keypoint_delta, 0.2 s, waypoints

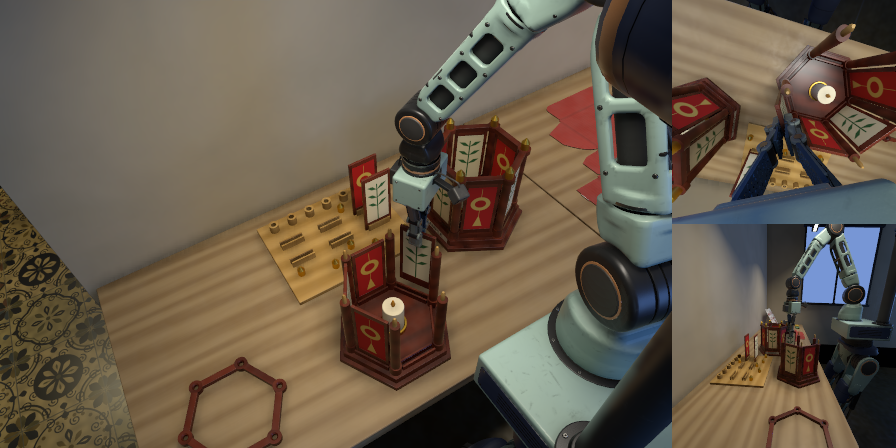R 84 770 639, -1 100 0, -53 0 -85, 5. Base. Camera 984, -7 75 66, 100 10 0

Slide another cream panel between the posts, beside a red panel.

R499503500497500496503500504 B500500500
